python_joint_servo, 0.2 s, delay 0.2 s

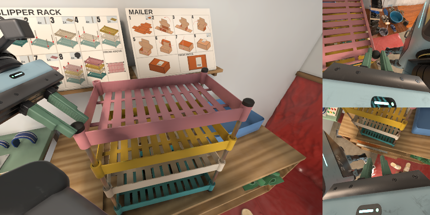R joints 99 48 -29 138 -65 96 20, 297 -148 458, 15 55 -82, 96 -27 0, 24. L joints 119 100 -56 139 -37 76 -25, 253 266 465, 21 -68 -70, -96 -28 -1, 24. Torso joints 455. Base. Head 27 36. Camera 161 39 637, 72 37 -59, 45 -89 0
right.servo_j([1.731, 0.838, -0.508, 2.405, -1.135, 1.683, 0.347])
right.gripper.move(0.024)
left.servo_j([2.079, 1.750, -0.979, 2.422, -0.651, 1.328, -0.437])
left.gripper.move(0.024)
torso.move(0.455)
base.move(0.000, 0.000, 0.000)
head.move(0.470, 0.627)

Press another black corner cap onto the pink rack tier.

right.servo_j([1.740, 0.832, -0.512, 2.400, -1.136, 1.685, 0.351])
left.servo_j([2.065, 1.758, -0.996, 2.443, -0.671, 1.325, -0.445])
left.gripper.move(0.000)
head.move(0.469, 0.628)
